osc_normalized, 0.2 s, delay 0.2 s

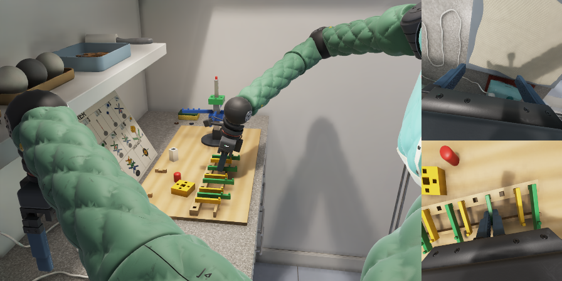R 624 -361 45, 27 -1 -96, -4 -100 0, 7. L 807 303 245, 0 0 -100, 0 100 0, 110. Base. Camera 488 787 642, 13 -91 -40, -99 -14 -2

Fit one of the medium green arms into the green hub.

[-0.004, -0.022, 0.144, 0.001, 0.002, 0.028, 1.00, 0.003, 0.000, -0.002, 0.000, 0.000, 0.000, -1.00, 0.000, 0.000, 0.000]
